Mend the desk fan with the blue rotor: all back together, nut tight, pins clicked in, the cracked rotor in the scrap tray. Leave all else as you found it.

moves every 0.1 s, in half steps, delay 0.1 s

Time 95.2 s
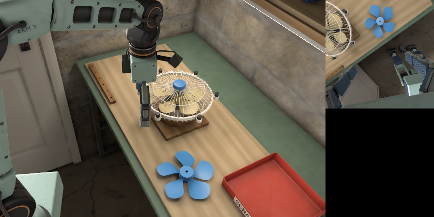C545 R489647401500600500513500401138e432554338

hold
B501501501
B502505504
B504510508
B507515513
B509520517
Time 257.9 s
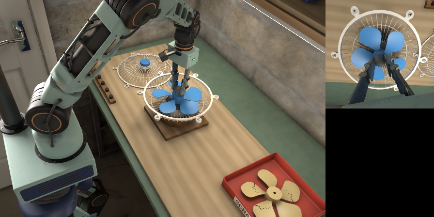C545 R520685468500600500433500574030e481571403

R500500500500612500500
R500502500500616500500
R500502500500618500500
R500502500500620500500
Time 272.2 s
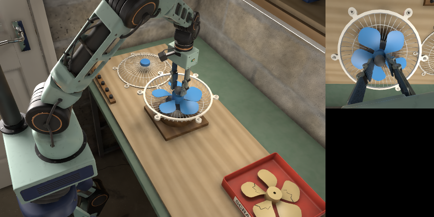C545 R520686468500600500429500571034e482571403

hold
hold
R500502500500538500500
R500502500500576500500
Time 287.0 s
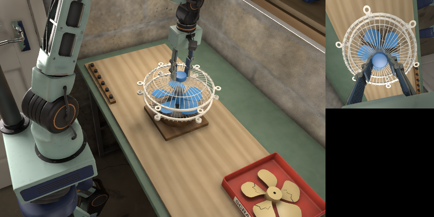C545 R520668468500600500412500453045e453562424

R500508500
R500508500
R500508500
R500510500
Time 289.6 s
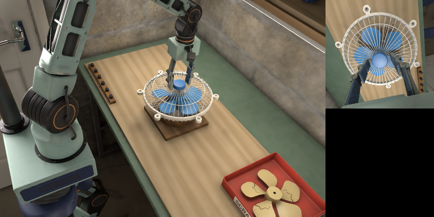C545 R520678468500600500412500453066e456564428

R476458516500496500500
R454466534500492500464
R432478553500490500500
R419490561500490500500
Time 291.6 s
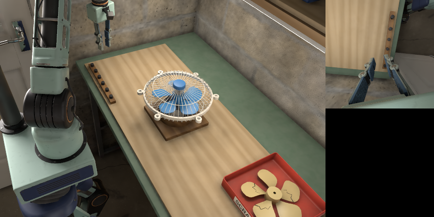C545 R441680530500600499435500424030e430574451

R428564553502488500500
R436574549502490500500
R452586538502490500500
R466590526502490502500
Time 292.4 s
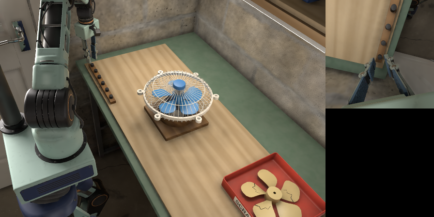C545 R421710546500600500447500415030e422596470

R502500500
hold
hold
hold
R500512502
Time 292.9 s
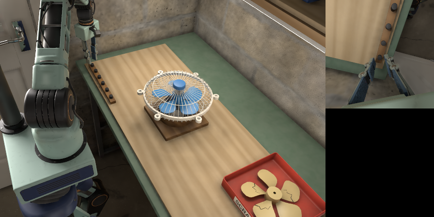C545 R422711546500600500447500415030e422596470

R498526504
R498534502
R500530502
R500518500
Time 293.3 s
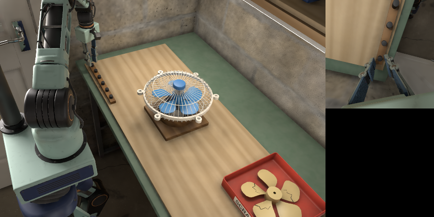C545 R421715546500600500447500415030e422599471

hold
hold
R500500500500500500470
hold
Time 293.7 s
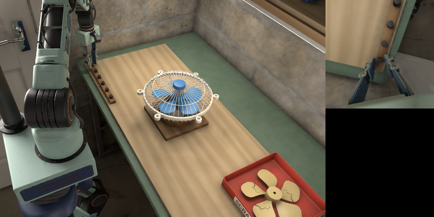C545 R421717546500600500447500415030e422600472

hold
hold
hold
hold
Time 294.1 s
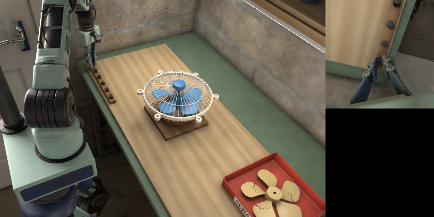C545 R421717546500600500447500415015e422600472

hold
hold
R500482500
R502460500
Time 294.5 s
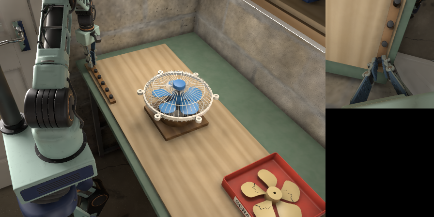C545 R421717546500600500447500415014e422600472

R508432496500504500500
R516414492500510500500
R530406484500512500500
R544410476498514500500
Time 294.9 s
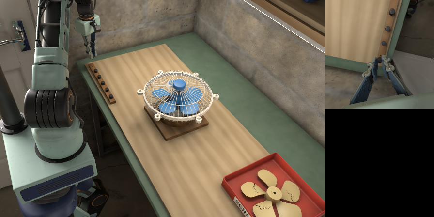C545 R424702545500600501443501418014e422592468

R560422467498514502500
R570432461498514500500
R578444457498514500500
R584454455500514500500
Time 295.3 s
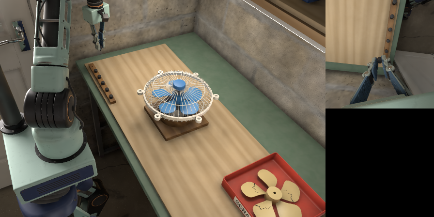C545 R435687539500600500436500423014e427581458

R590464453500514500500
R592470451498514500500
R590476451498514500500
R592482451498514498500
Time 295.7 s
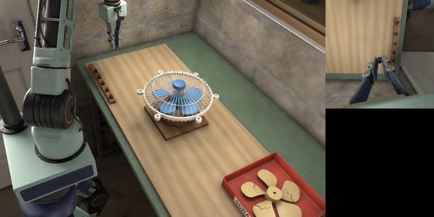C545 R456678527500600500427500432014e434573450

R592486451498514498500
R594488451500514500500
R594492449500514500500
R596494449500514500500
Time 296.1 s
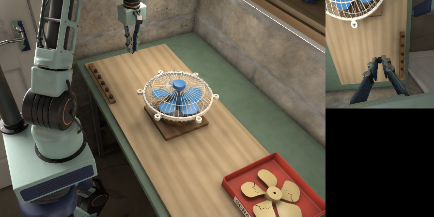C545 R476675516500600501420500440014e440569444

R594498449498514500500
R594502451498514498500
R586510455500514498500
R574522461500512498500
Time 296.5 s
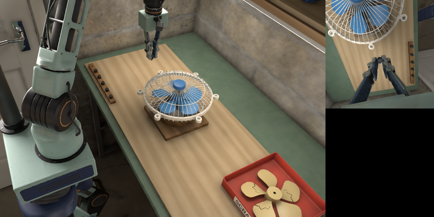C545 R496674505500600500414500448014e447568440

R546532476500508498500
R518534492500506500500
R502520498
hold
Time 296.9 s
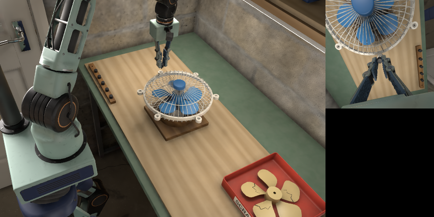C545 R504681500500600500411500454014e452570441

R498500500
hold
hold
hold
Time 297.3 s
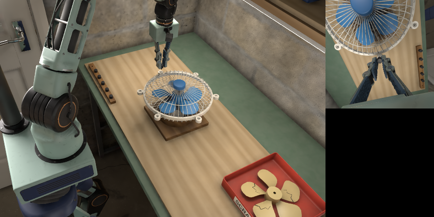C545 R504681500500600500411500454014e452570441

R498506504
R496512508
R496516508
R498514502
R500512500
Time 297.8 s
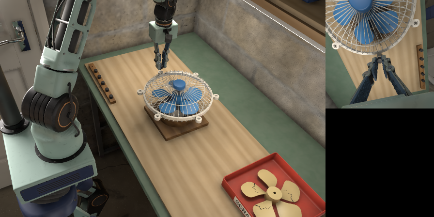C545 R503683501500600500411500454014e452571443

R500510500
R500512500
R500512500
R500510500
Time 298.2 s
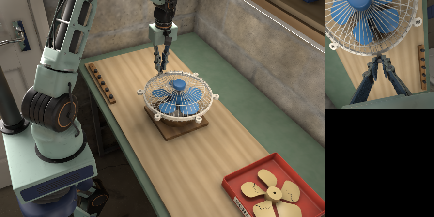C545 R503686501500600500411500454014e452572443

R500512500
hold
hold
hold
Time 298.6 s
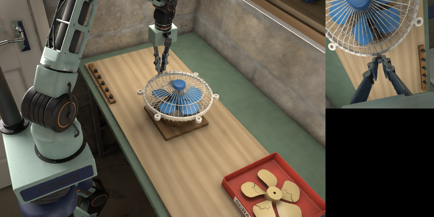C545 R503686501500600500411500454014e453572444

R500512500
R500516500
R500520500
R500524500
R500528500
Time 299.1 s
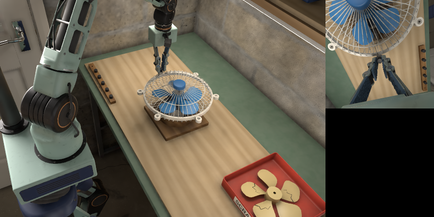C545 R503687501500600501411500454014e453573444

R500530500
hold
R500522500
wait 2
R500516500
R500510500
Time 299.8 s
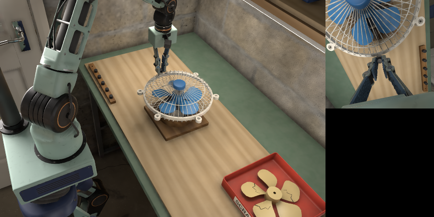C545 R503688501500600501411501454014e453573444

R500504500
R500498500
hold
hold
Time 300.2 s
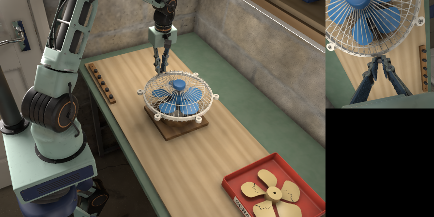C545 R503688501500600501411500454014e453573444

R500498500500500500516
hold
R500498500
hold
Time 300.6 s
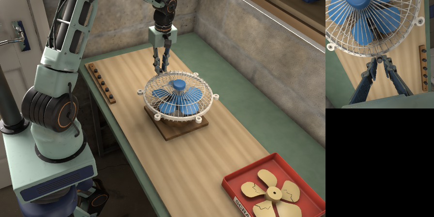C545 R503688501500600501411500454020e453573444

R500490500
R500474500
R494450504500496500500
R482430508500492500500
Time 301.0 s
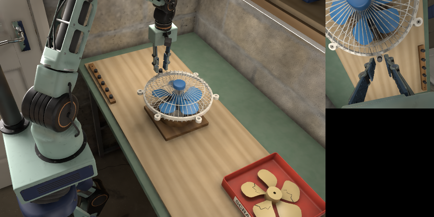C545 R503685501500600500411500454030e452572443

R456432518500488500500
R424458531498486500500
R404484541498484500500
R400498543500484500500
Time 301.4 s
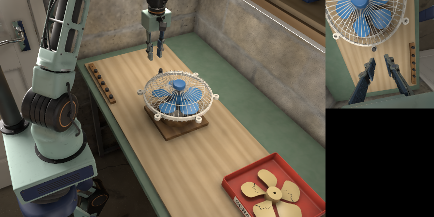C545 R494672505500600500415500447030e447567439

R398504543500484500500
R398510543500484500500
R400516543500486502500
R402518541500486502500
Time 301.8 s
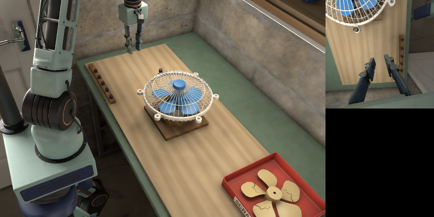C545 R472673515501600500423501437030e439567441

R400524543500484500500
R402532541500484500500
R406542541500484502500
R414550539502486502500
